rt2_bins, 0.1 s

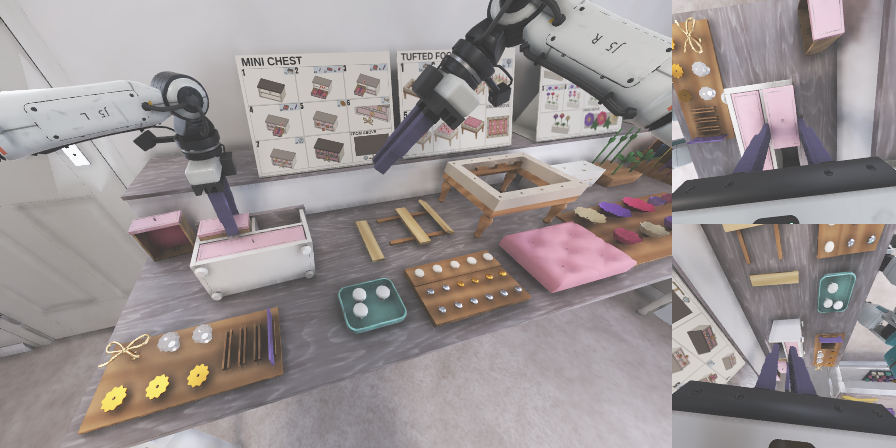R 557 -88 285, 2 56 -83, -100 1 -2, 17. L 544 241 144, 0 0 -100, 96 29 0, 49. Base. Head 0 42. Camera 154 0 488, 74 0 -67, 0 -100 0

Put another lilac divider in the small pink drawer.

0 128 128 128 128 128 128 220 128 128 128 128 128 128 126 128 128 128 128 128
